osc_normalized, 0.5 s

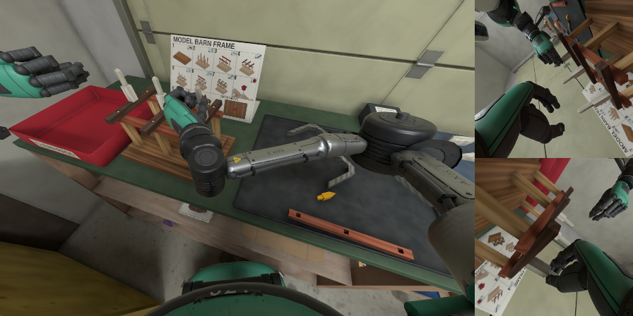R 483 52 235, 94 -35 -2, 35 94 1, 6, tips 14 38 126, 19 58 127, 4 59 127, -10 40 66, -21 39 60. L 531 319 298, 87 -50 -1, 50 87 1, 27, tips 15 -26 125, 24 -68 126, 6 -68 125, -10 -40 67, -22 -39 59. Base. Camera 132 -7 449, 62 -6 -78, -9 -100 1

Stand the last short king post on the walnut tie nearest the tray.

[0.003, 0.001, 0.074, 0.008, -0.013, 0.003, 1.00, 0.001, 0.008, 0.000, 0.000, 0.000, 0.000, 0.000, -0.001, -0.010, 0.000, 0.000, 0.000, 0.000, 0.000, 0.000, 0.000, 0.000, 0.000, 0.000, 0.000, 0.000, 0.44, 0.000, 0.000, 0.000, 0.000, 0.000, 0.000, 0.000, 0.000, 0.000, 0.000, 0.000, 0.000, 0.000, 0.000, 0.000, 0.000, 0.000, 0.000]
